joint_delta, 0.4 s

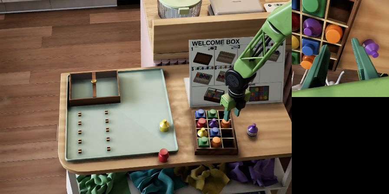R joints 12 27 134 -1 19 15, 599 -115 84, 0 0 -100, -45 -89 0, 43. Torso joints 629. Base. Camera 253 1066 1436, 38 -58 -72, -84 -54 0

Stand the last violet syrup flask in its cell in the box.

R556477583504443362497 B500500500
